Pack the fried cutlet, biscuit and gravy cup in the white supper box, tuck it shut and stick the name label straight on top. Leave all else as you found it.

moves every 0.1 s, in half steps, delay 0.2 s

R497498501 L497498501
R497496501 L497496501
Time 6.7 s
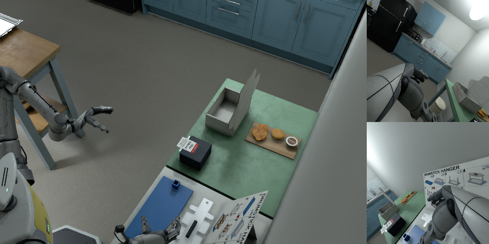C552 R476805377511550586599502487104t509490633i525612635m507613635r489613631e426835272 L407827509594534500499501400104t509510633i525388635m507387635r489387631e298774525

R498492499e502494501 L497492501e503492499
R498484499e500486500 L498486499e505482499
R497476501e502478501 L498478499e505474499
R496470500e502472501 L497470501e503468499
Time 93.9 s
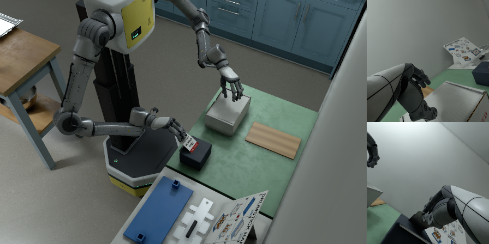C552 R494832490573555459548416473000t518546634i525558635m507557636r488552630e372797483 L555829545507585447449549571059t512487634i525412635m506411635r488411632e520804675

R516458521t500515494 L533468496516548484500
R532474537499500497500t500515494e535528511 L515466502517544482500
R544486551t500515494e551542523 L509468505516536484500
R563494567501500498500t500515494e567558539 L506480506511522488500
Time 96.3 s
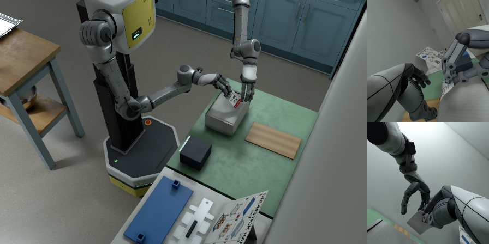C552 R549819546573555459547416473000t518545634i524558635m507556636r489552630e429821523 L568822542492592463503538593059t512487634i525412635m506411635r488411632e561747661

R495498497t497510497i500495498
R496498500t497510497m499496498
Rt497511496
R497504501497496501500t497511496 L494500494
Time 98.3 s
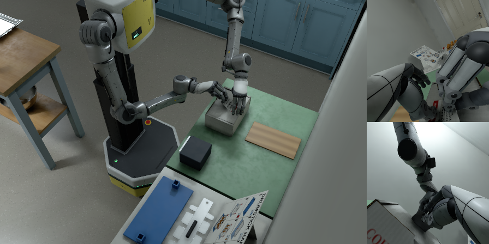C552 R546832547575555463554417486000t518545634i525558635m507556635r489552630e425820516 L557834532492593463503537593056t513484633i525412635m506411635r488411632e557764653

Rt497506498i500497499m500498499
Rt500501500i500499500m500499500 Lt499506500
Rt500499500i500501500m500500499r500501500 Lt499507500
Rm500501500
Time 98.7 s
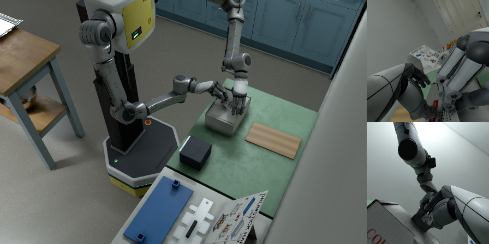C552 R546832547575555463554417486000t518545634i525558635m507556636r489552630e425820516 L557834532492593463503537593056t513484634i525412635m506411635r488411632e557763653

Rt500499500i500501500r500502500 Lt499508501
Rt500499500i500501500m500502500r500502500
Rt499495500i500504500m500504500r500504500 Lt499508501
Rt498490500i500508500m500509500r500509500 Lt499509500
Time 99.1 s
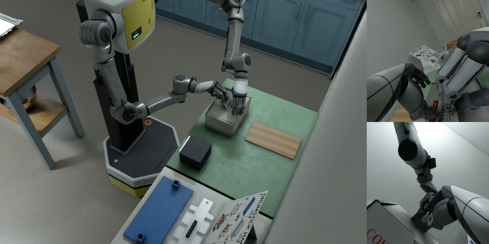C552 R546832547575555463554417486000t517544634i525559635m507557636r489553630e425820516 L557834531492593463503537593057t513484634i525412635m506411635r488411632e557763653

Rt498489499i500506500r500510501
Rt498490500r500509501 Lt498510500
Rt499493500
Lt498511500
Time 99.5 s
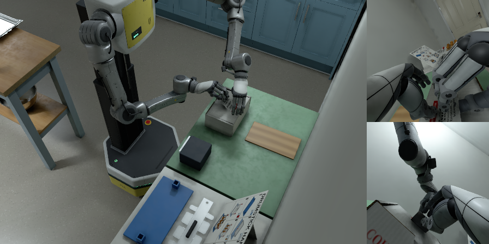C552 R546832547575555463554417486014t516536634i525566635m507565635r489562631e425820516 L557834531492593463503537593057t513485634i525412635m506411635r488411632e557763653

R499498497501500503500t500498500
R500498496506500513500 Lt498512500
R503496495513500521500t500500501
R502498497515500525500t500501501 Lt498512500
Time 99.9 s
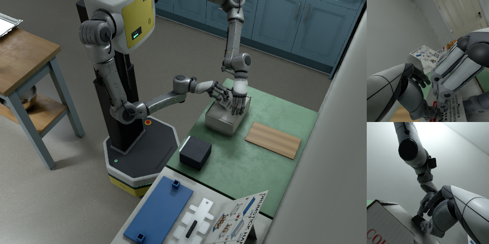C552 R546832547574556463555417486020t515531633i525566635m507566636r489567631e425820516 L557834531492593463503537593057t513485634i525412635m506411635r488411632e557763653

R501498498516500528500t500502501 Lt498512500
R501498498515500530500 Lt498513500
R498500499514500527500t500502500
R494500503513500521500t500502500e512500507
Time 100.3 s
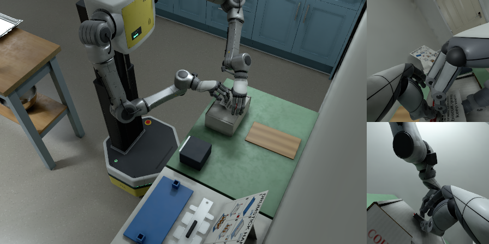C552 R546832546563572470569431478019t515532634i525566635m507566636r489567631e424821520 L557834531492593463503537593058t513486634i525412635m506411635r488411632e557763653

R490500506508500514500
R486498508503500506500 Lt498513499
R481496512 Lt498513499
R475492515t500499500
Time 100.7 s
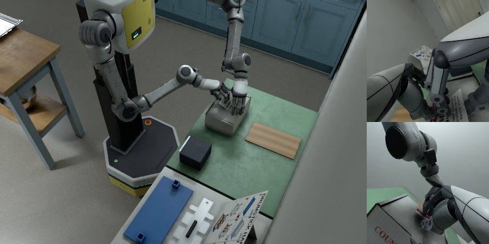C552 R545834547550584477579445472016t516535635i525566635m507566636r489567631e425822521 L557834531492593463503537593058t513486634i525412635m506411635r488411632e557763653

R470490515t500499500
R471490513 L499510502
R477492512
R486496508
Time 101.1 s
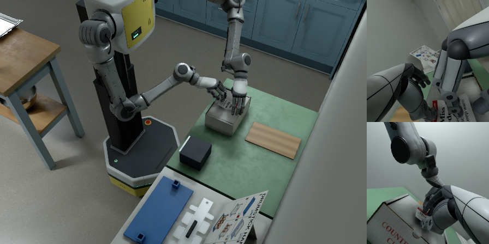C552 R539832550550584477579446472016t516535634i525566635m507566636r489567631e421823524 L557834531492593463503537593060t512488634i525412635m506411635r488411632e557763653

R496498502
hold
Lt498511500
Lt498510500
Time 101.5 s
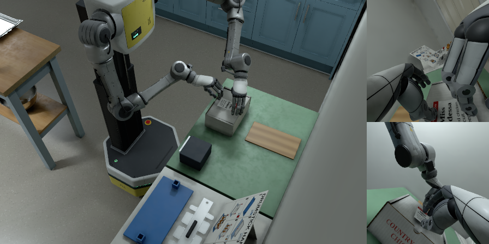C552 R537831552549584477579446472016t516535634i525566635m507566636r489567631e420823524 L557834531492593463503537593060t512488634i525412635m506411635r488411632e557763653

hold
R500500500
hold
Lt499509499
